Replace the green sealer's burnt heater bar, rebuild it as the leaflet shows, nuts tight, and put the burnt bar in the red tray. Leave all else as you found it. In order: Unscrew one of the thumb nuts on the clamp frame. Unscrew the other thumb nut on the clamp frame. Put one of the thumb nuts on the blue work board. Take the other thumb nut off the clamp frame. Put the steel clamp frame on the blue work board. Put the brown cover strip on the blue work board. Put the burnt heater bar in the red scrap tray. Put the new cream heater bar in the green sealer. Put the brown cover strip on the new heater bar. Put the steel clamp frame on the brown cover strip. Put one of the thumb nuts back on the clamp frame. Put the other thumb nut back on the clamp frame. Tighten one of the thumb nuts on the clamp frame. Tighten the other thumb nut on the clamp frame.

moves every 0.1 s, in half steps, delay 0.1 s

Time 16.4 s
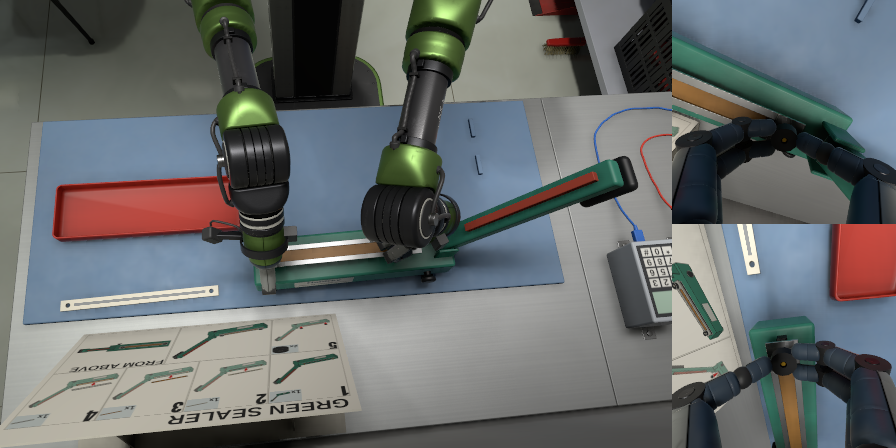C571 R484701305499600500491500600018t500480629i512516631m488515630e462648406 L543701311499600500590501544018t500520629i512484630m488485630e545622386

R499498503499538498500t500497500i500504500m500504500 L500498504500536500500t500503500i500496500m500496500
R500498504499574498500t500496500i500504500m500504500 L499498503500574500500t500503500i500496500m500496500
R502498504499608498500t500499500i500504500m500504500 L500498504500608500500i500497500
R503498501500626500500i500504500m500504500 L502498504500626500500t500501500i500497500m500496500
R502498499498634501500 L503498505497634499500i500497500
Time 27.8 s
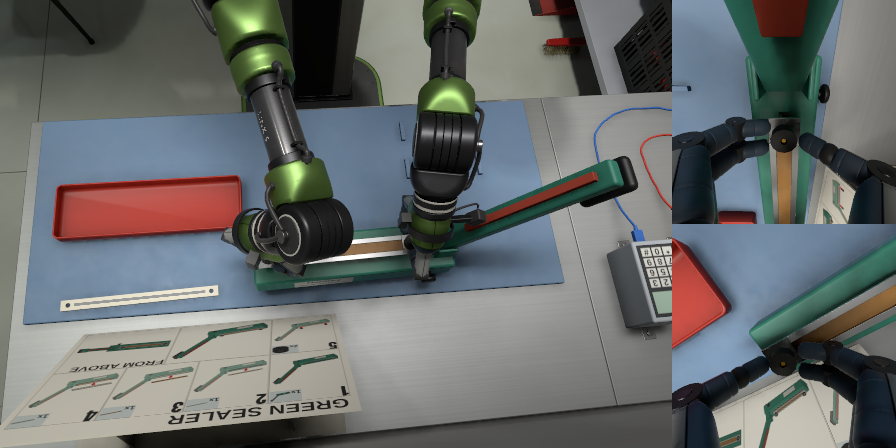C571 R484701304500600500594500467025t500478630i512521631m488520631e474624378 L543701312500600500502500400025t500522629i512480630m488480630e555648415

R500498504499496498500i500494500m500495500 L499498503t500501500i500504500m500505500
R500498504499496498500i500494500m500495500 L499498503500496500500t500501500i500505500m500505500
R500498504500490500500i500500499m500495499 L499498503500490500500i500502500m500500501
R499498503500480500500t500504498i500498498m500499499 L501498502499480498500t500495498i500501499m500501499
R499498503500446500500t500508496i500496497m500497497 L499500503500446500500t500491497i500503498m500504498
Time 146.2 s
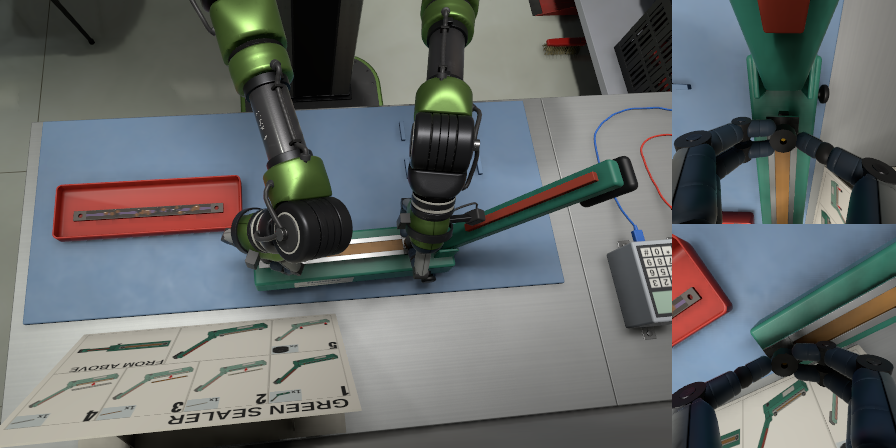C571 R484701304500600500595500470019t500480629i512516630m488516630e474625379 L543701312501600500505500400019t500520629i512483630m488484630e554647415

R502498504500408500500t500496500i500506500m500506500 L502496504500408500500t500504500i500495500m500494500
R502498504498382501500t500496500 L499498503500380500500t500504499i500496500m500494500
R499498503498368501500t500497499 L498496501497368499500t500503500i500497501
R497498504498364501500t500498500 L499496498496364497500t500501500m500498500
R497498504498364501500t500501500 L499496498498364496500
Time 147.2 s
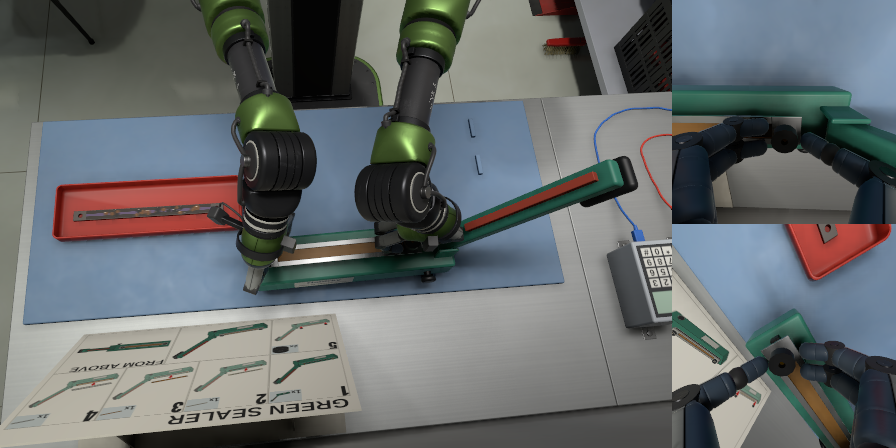C571 R485701305500600502532498595030t500476629i512523630m488523630e464646403 L543701312499600500600501503031t500525629i512477631m488477630e545632395

R499496498495448498500 L504494504501448497500
hold
hold
hold
hold
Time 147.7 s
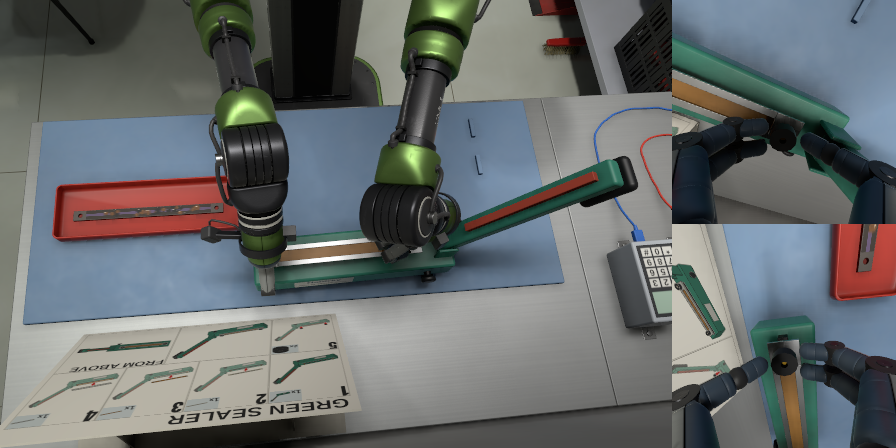C571 R484701304500600500491500600030t500476629i512523630m488523630e461648406 L543701312500600500590500543031t500525629i512477631m488477630e545623386

hold
Rt500505500i500496500m500496500 Lt500495500i500505500m500504500
R501500502500502500500 L499498503500502500500
Ri500496500m500496500 Li500505500m500504500
R502498504501504502500i500496500m500496500 L500498504500504500500t500495500i500505500m500504500
R500498504t500499500i500496500m500496500 L502498504t500500501i500505500m500504500
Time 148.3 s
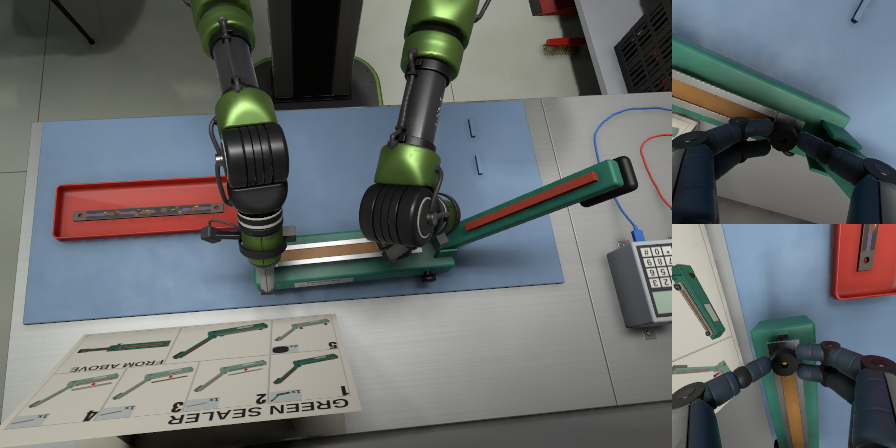C571 R484701304500600500492500600022t500480629i512519630m488519630e461648406 L543701312500600500590500543022t500520629i512482631m488481630e545622386

R500498504500504500500i500496500m500496500 L502498504500504500500t500501500i500505500m500504500
R499498503500510500500i500495500m500496500 L502498504500510500500i500500499m500504501
R501498502500520500500i500501500m500498500 L502498504500520500500i500499499m500504500
R501498502500554500500t500504498i500499499m500499499 L502500504500554500500t500499500i500501499m500499500
R501500502500590500500t500508496i500496498m500496498 L502500504500590500500t500495498i500505499m500502499
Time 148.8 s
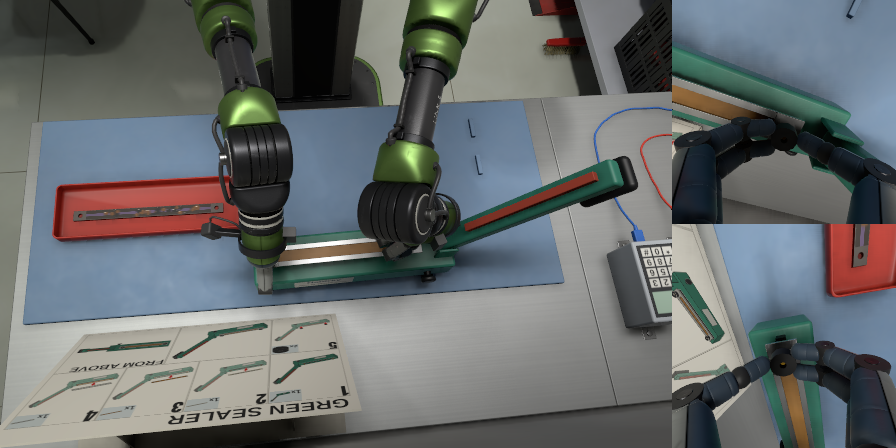C571 R484701305500600500500500600020t500478630i512516630m488516631e462648406 L543701311500600500594500535020t500521630i512483631m488485631e545623387

R501498502500618500500t500511495i500494497m500494497 L500500504500618500500t500492496i500508497m500504497
R501498502499630503500t500506497i500496498m500496498 L501498506500630500500t500490494i500509496m500507496
R501498502499636503500t500507497i500496498m500495498 L503496505498634501500m500506497
R501498502497636504500t500508496i500495497 L503496505497636499500t500491496
R501498502499636503500t500509496i500494497m500494497 L503496505497636499500i500508497
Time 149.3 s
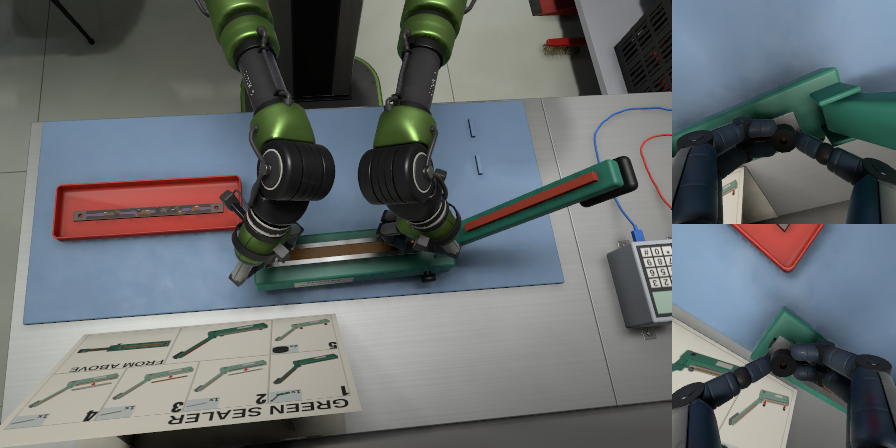C571 R484701305501600501573498568018t500480629i512515630m488515630e467644399 L543701312499600502589502455016t500519628i512485630m488486630e547638402

R501496502499636503500 L503496505497636499500
R501496502499636503500t500508496 L502496504498636501500
R499496503502630504500 L502496504496630502500
R499494503502594504500 L504496503495594503500
hold
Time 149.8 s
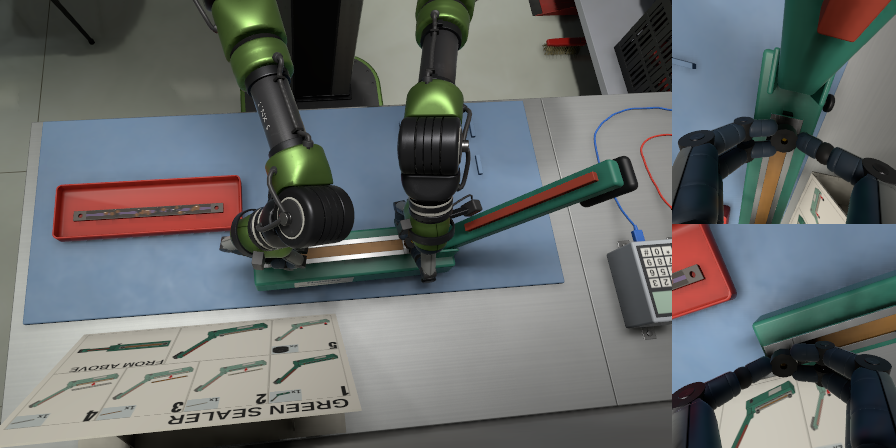C571 R484701304501600499598499482016t500481628i512515629m488514629e473630384 L543701312501600502517502401016t500519629i512485630m488487630e553646413

R500494504501522502500 L504496503496522502500
hold
hold
Rt500505499i500496499m500497499
Rm500497498
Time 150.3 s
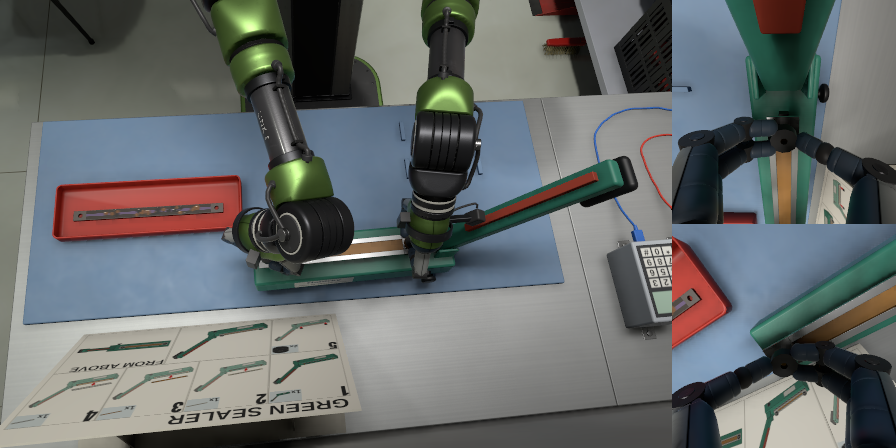C571 R484701304499600500594501467017t500481628i512515630m488514630e474625379 L543701312500600500501500400016t500519629i512485630m488486630e554648416

Rt500505498
Rm500496498
R502494504
hold
hold
L502498504500500500500
R502494504499500498500
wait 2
Rt500504498i500497498 L502496504501498502500t500492496i500506498
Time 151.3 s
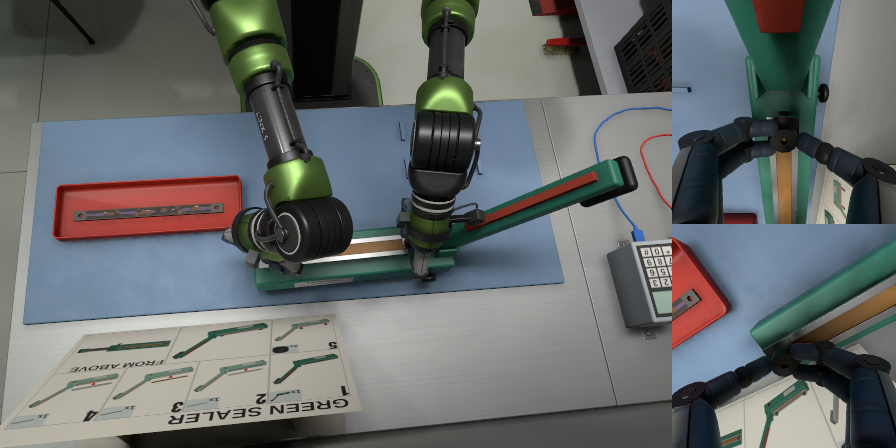C571 R484701305500600500594500467017t500481629i512515630m488515630e474625379 L543701312501600500501500400016t500519629i512485630m488486630e554648416

R502496504500498500500t500502499i500499499m500499499 L504496503501494502500t500497499i500503499m500502499
R502496504500492500500t500499500i500501500m500501500 L504496503501488502500t500501500i500499500m500499500
R502496504500480500500t500498500i500502500m500502500 L504496503501478502500t500502500i500498500m500498500
R502496504500444500500t500497500i500503500m500503500 L502498504500444500500t500503500i500497500m500497500
R502498504500408500500t500497500i500504500m500504500 L502498504500408500500t500504500i500496500m500496500
R500498504500382500500t500496500i500506500m500507500 L499498503500380500500t500505500i500494500m500492500
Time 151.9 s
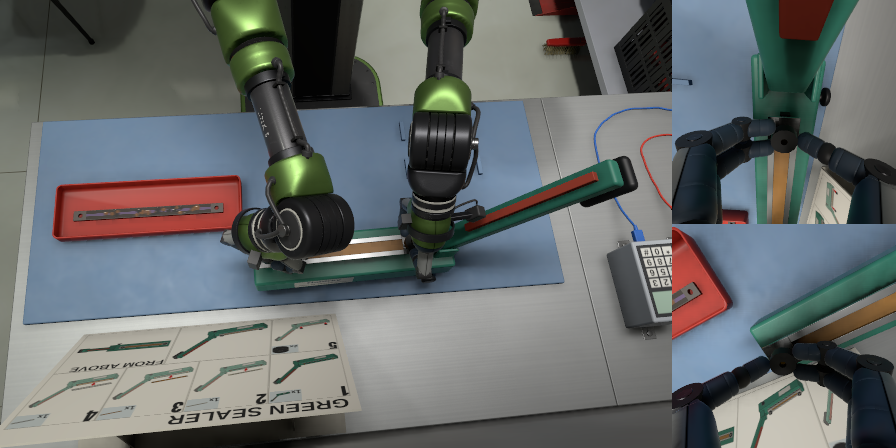C571 R485701304501600500598500478022t500478629i512517630m488516630e474627381 L543701312500600501514501401021t500522629i512483631m488484631e554647415

R498498505498370501500t500496500 L497496499499368498500t500503500m500494500
R496498504498364501500 L499496498499364498500t500499500
R496498504498362501500t500501500 L499496498498364496500t500498500
R497498504498362501500 L502496499498362496500t500499500
R497498504496364502500 L500496500498362496500
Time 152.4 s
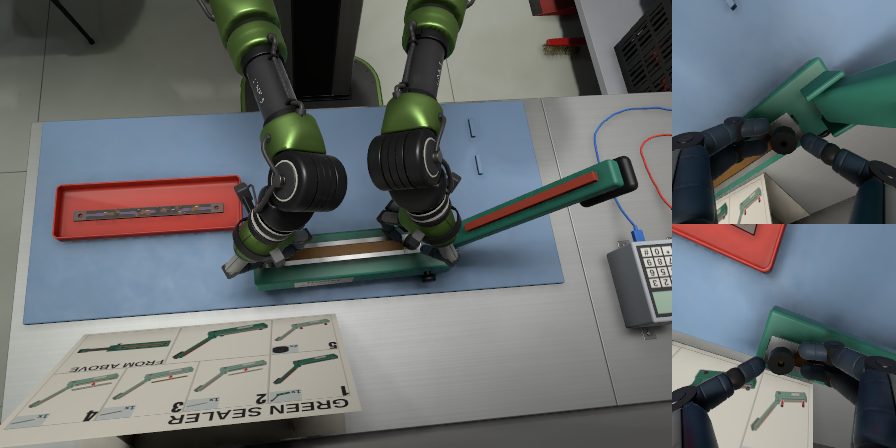C571 R485701305501600501579498562033t500473629i512523631m488523630e469641397 L543701312499600501585502448030t500524629i512477631m488477631e548641405

R496498502496364500500t500501500 L501496502501362497500
R498496501496370500500t500501500 L501494502501370497500
R497496499496406500500 L504494503501406497500
R499496498 L504494504501448497500
L504496504502478499500
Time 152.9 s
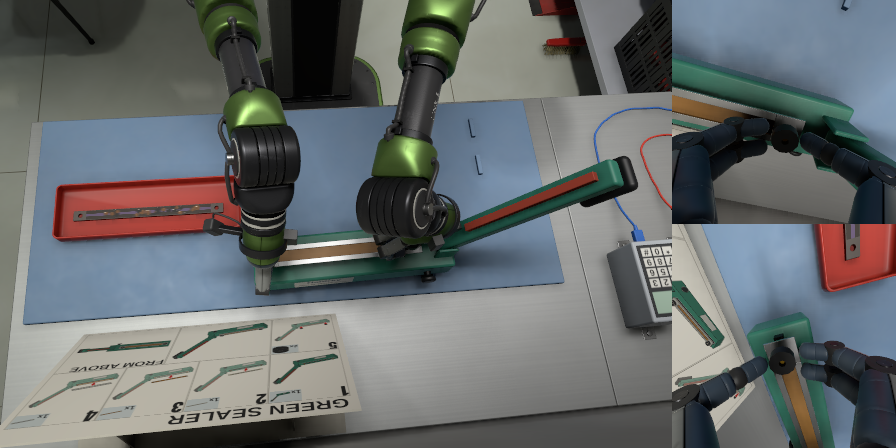C571 R485701305499600501500499600030t500476629i512523631m488523630e462648406 L543701311500600500594500535030t500524629i512477631m488477631e545625388

R501498502499494498500 L503496505
R502498504
hold
hold
hold
hold
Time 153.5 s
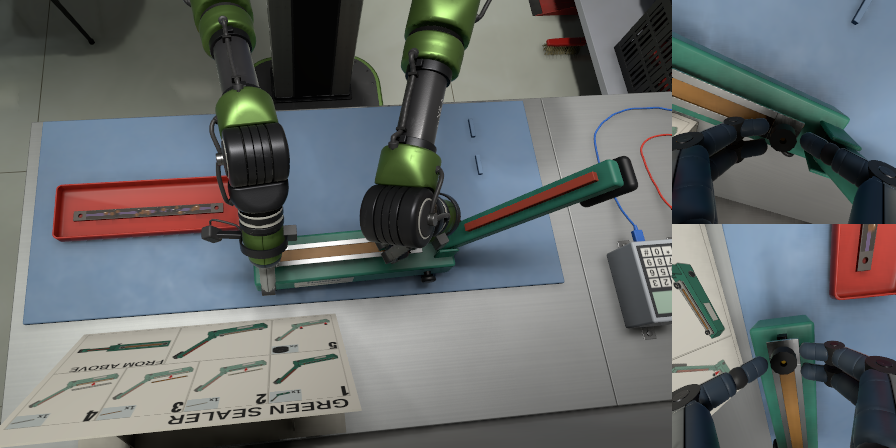C571 R485701305500600500491500600030t500476629i512523631m488523630e461648406 L543701312500600501590500544030t500524629i512477631m488477631e545622386

R499500503
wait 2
R499500503t500505500i500495500m500495500 L502498504500502500500t500495500i500505500m500505500
R499500503500502500500
Rt500505500i500495500m500495500 L499498503498504501500t500495500i500505500m500505500
R499498503500504500500t500499500i500495500m500495500 Lt500495500i500506500m500505500
Rt500499500i500495500m500495500 L500498504498504501500t500501500i500506500m500505500
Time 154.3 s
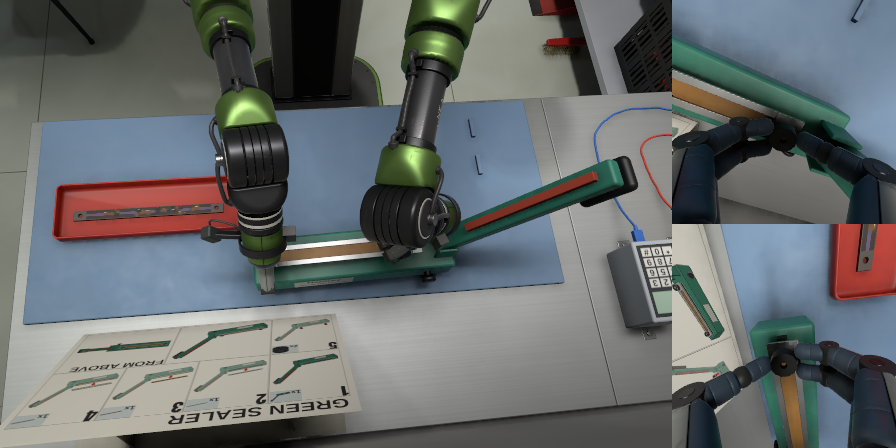C571 R484701304500600500492500600021t500480630i512518631m488518630e461648406 L543701311500600500591500542021t500520630i512482631m488482631e545622386

R499498503500504500500i500495500m500495500 L500496504500504500500t500501500i500500499m500505500
R501498502500510500500i500498500m500495500 L500498504500510500500t500499500i500502499m500501500
R500498500500520500500t500502499i500499499m500499499 L502498504500520500500t500494498i500504498m500502499
R501498502501554502500t500506497i500497498m500497498 L502498504500554500500t500491495i500506497m500504497
R501498502501590502500t500510495i500494497m500495497 L502498504500590500500t500491495i500506497
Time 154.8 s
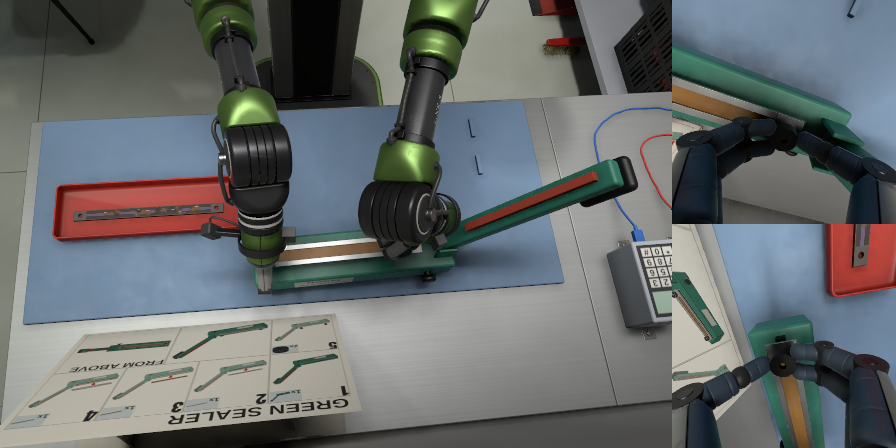C571 R484701305500600500500500600019t500479629i512514631m488515631e461648406 L543701312500600500594500535018t500519630i512484631m488485631e545624387

R501498502501618502500t500508496m500494497 L500498504500618500500t500492496m500505497
R501498502498630501500t500508496i500494497m500494497 L500496504499630498500t500492496i500507497
R501496502497634504500t500509496m500494497 L500496504497634499500t500491495m500506497
R501496502497636504500i500494497m500493497 L500496504497636499500t500490495i500508497
R500496500499638503500 L500496504497636499500
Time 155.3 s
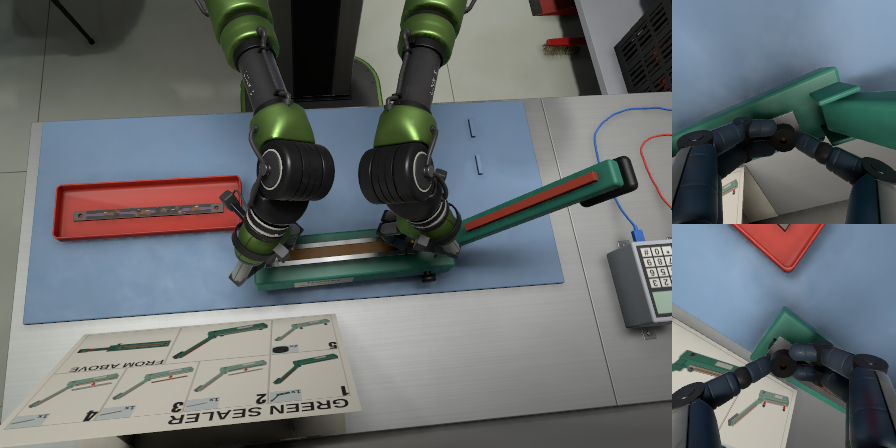C571 R484701305501600501573499568016t500480629i512513630m488514630e467644400 L543701311499600501589501455016t500518629i512485630m488485630e547638402

R500496500499638503500 L503496505497636499500
R499496503500636504500 L503496505497636499500
R499496503502630504500 L502496504496628500500
R497494504502594504500 L502496504496594500500
hold
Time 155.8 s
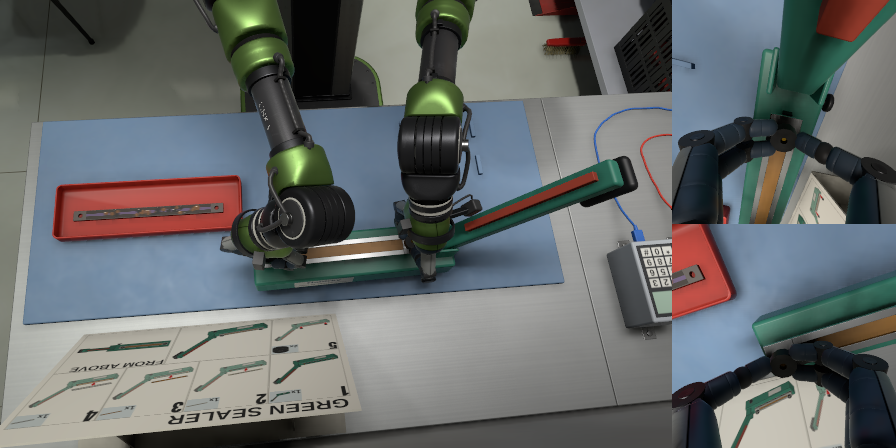C571 R484701304501600500599499490016t500481629i512513630m488514630e473630384 L543701312501600502525502403016t500519629i512485631m488486630e553646414

R497496504501522502500
R497496504
L504496503499502503500
hold
hold
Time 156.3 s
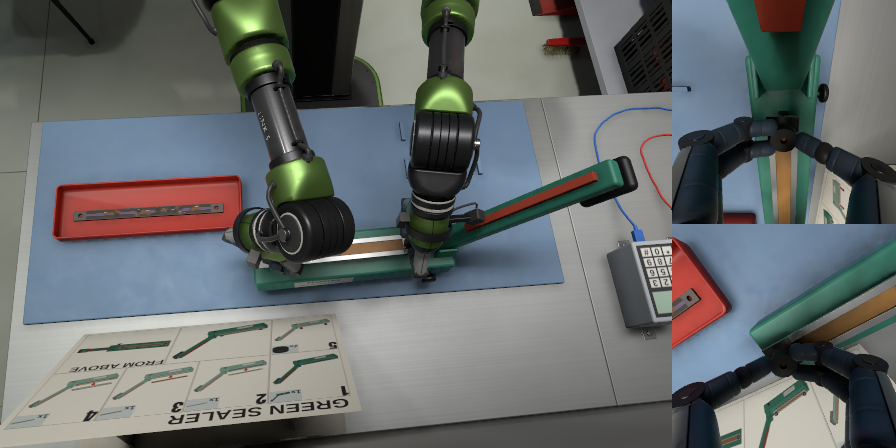C571 R484701304499600500594501467016t500481629i512514630m488514630e474625379 L543701312501600500502500400016t500518629i512485631m488485630e554648416

hold
L501498502500500500500
hold
hold
hold
L501498502500500500500
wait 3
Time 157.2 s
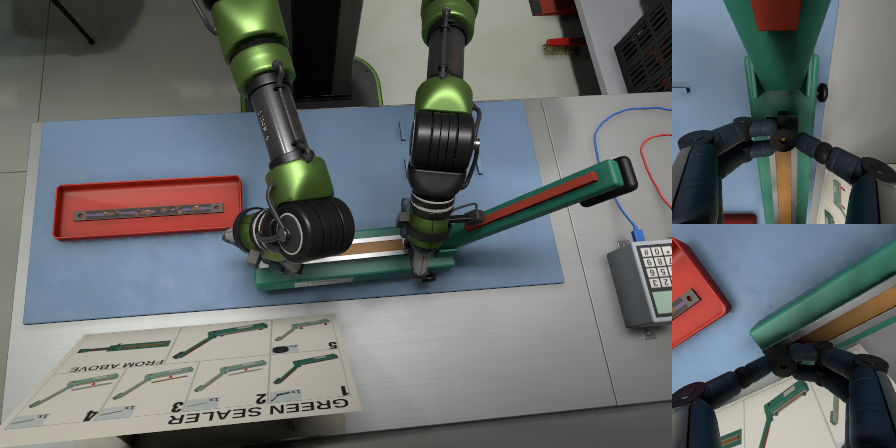C571 R484701305499600500594501467016t500481629i512514630m488514630e474624379 L543701311501600499501499400016t500518629i512485631m488485630e554648416

Rt500506497i500495498m500495497 L502498504501496502500t500493497i500505498m500505497
R499496503502496499500t500502499i500499499m500498499 L502496504502494504500t500498499i500502499m500502499
R499496503502492499500t500499500i500501500m500501500 L504496503502488504500t500501500i500499500m500499500
R499496503499480498500t500498500i500502500m500502500 L504496503501478502500t500502500i500498500m500498500
R499498503499446498500t500497500i500503500m500503500 L502498504501444502500t500503500i500497500m500497500
R499498503499408498500t500496500i500505500m500505500 L500498504501408502500t500504500i500495500m500495500
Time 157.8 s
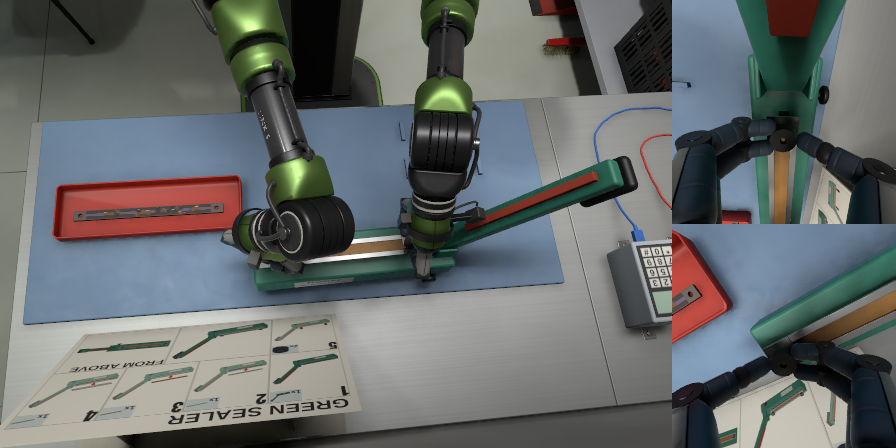C571 R484701304500600500596500474020t500479629i512516630m488516630e474625379 L543701312500600500509500400020t500521630i512483631m488483631e554647415

R500498504500380500500t500495500i500508500m500507500 L499498503500380500500t500505500i500494500m500493500
R498498505500368500500t500497500i500506500 L498498501499368498500m500495500
R498498505499364503500t500501500i500503500 L499496498499364498500t500501500
R497498504498364501500t500502500 L499496498498362496500t500499500
R497498504498364501500 L502496499498362496500
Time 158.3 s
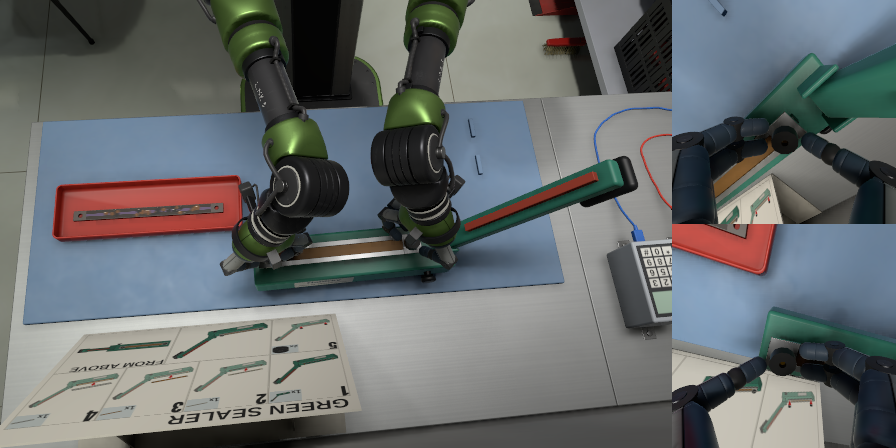C571 R485701305501600501584499554031t500475629i512523630m488523630e470639393 L543701312498600501580502440031t500525630i512477631m488477631e549643408

R497498504498364501500 L502496499501362497500
R497498504497362499500 L501496502501362497500
R496498502497370499500 L502494504501370497500
R497496499495406498500 L504494504501406497500
R499496498495448498500 L504494504
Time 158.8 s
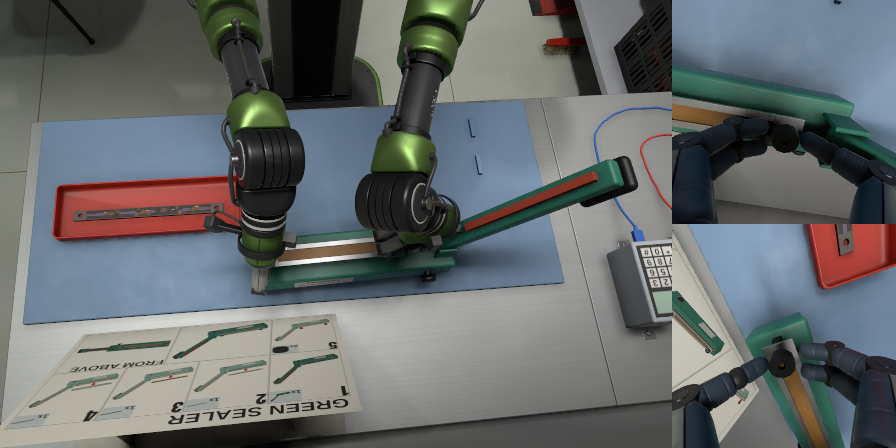C571 R484701305499600502506498600030t500476629i512523630m488523630e463647405 L542701311499600499596501529030t500524630i512477631m488477631e545628391

L503496505502478499500
hold
R502498504500498500500
hold
hold
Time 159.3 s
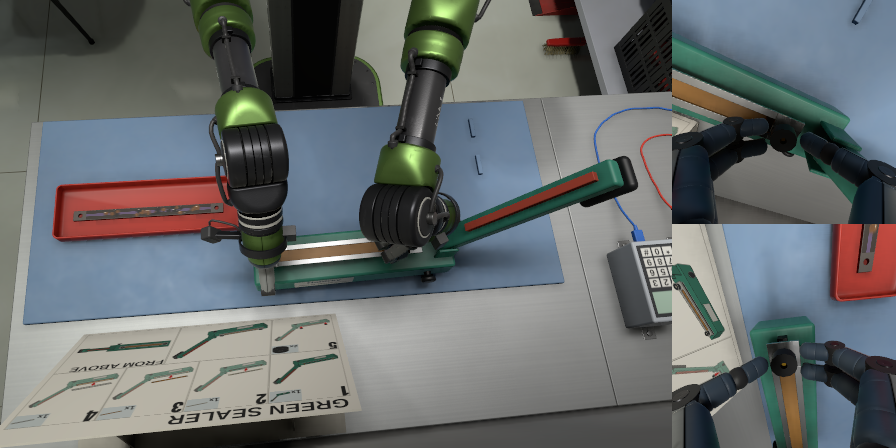C571 R484701305500600500491500600030t500476629i512523630m488523630e461648406 L543701312500600500590500544030t500524630i512477631m488477631e545622386

Rt500504500i500495500m500495500 L501498502500502500500t500495500i500506500m500505500
R501496502500502500500
R499496503500504500500t500504500i500495500m500495500 L501498502498504501500t500495500m500505500
Rt500500501i500495500m500495500 Lt500495500i500506500m500505500
R500498504500504500500t500499500i500495500m500495500 L500498504500504500500t500500499i500506500m500505500
R502498504500504500500i500495500m500495500 L500496504500504500500t500501499i500501499m500505499
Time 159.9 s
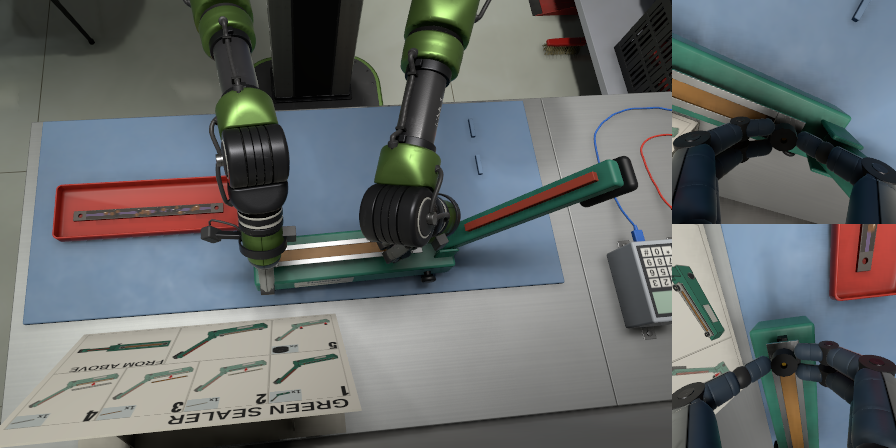C571 R484701305500600500492500600021t500479630i512517630m488518630e461648406 L543701311500600500591500542020t500520630i512483631m488482631e545623386

R501498502500510500500i500495500m500499500 L500498504500510500500m500503500
R500498500500520500500t500502499i500499499m500499499 L502498504500520500500t500494498i500504498m500502499
R501498502500554500500t500506497i500498498m500497498 L502498504500554500500t500490496i500507497m500504497
R501498502500590500500t500510496i500495497m500493497 L502498504500590500500
R501498502500618500500t500509496m500493497 L500498504500618500500
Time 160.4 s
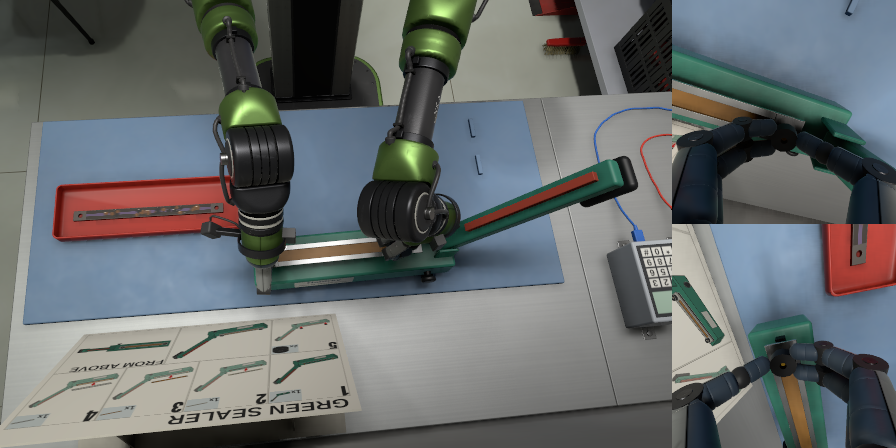C571 R484701305500600501504499600019t500479629i512514630m488516630e462648406 L543701311500600500595500531017t500519629i512485631m488485631e545625389

R501498502499630503500t500509496i500494497m500493497 L500496504498630501500t500491496m500504498
R501498502499636503500 L500496504497634499500t500491495i500507497m500505497
R501496502499636503500 L500496504497636499500t500490495i500508497m500506497
R501496502499638503500 L500496504497636499500
R501496502500638504500 L502496504497636499500
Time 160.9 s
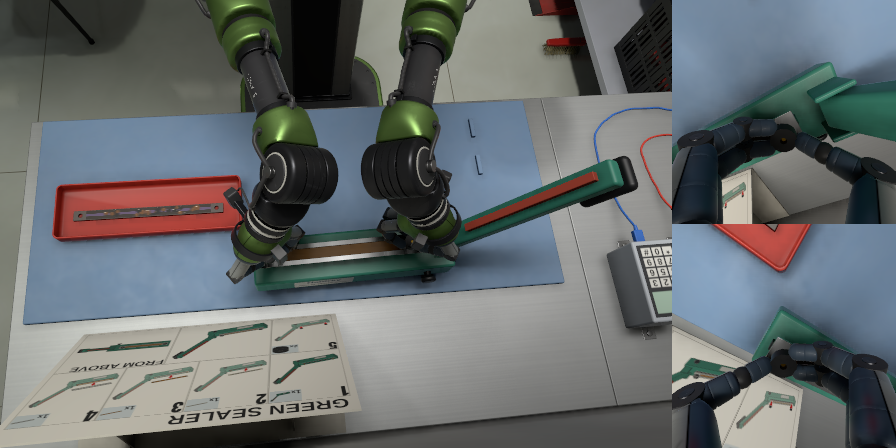C571 R484701305501600501579498561016t500480629i512513630m488514630e468642397 L543701312499600501585502447016t500518629i512485631m488485630e548641405

R499496503500638504500 L502496504497636499500
R499496503502630504500 L502496504496630500500
R497496504502594504500 L501496502496594500500
R497494504
R497496504501522502500
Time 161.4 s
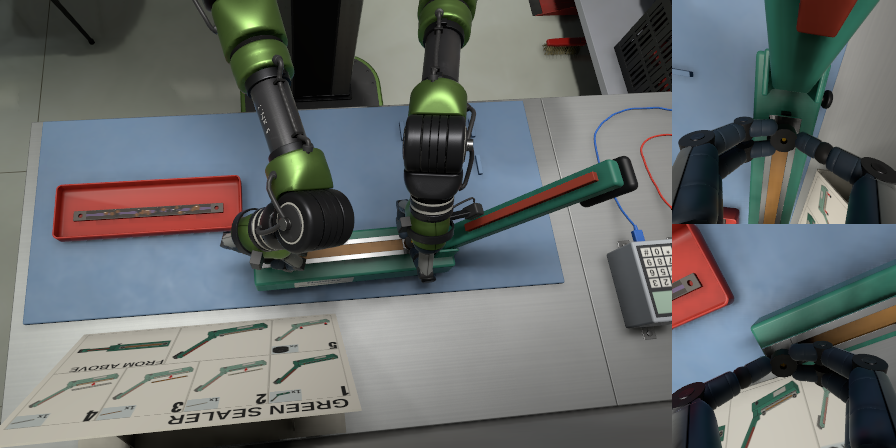C571 R484701304500600500597499476016t500480629i512513630m488514630e474627381 L543701312501600501511501401016t500519629i512485631m488486631e554647415

L501496502499506503500
hold
hold
hold
Rt500504498i500497498m500497498 Lt500495497i500504498m500503498
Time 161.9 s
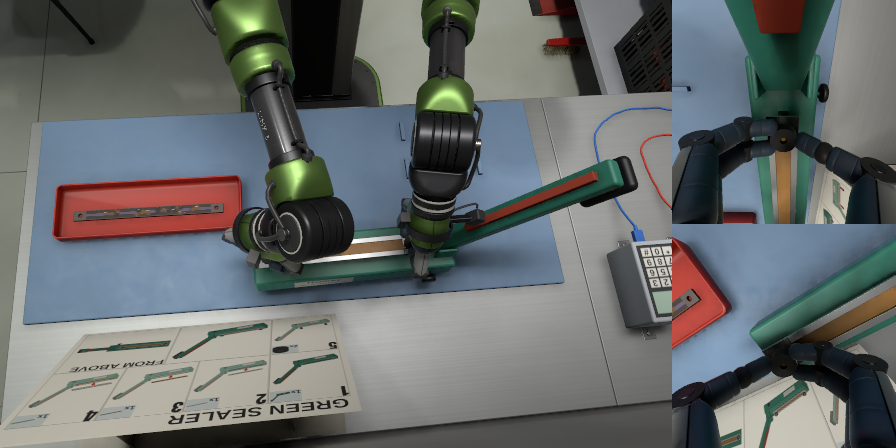C571 R484701305499600500594500467016t500480629i512513630m488514630e474625379 L543701312500600500502500400016t500518629i512485631m488485631e554648415

R499496503502498499500t500500499i500499500m500499500 L502498504501496502500t500501500i500501500m500501500
R499496503502492499500t500498500i500501500m500501500 L502498504501490502500t500502500i500499500m500499500
R499496503500480500500t500497500i500503500m500502500 L502498504501480502500t500503500i500497500m500497500
R499498503500444500500t500497500i500504500m500504500 L501498502500446500500t500503500i500496500m500496500
R499498503499408498500t500496500i500508500m500507500 L499500503500408500500t500505500i500493500m500493500
R498500505500382500500t500498500i500508500m500507500 L499498503500380500500i500494499m500494499
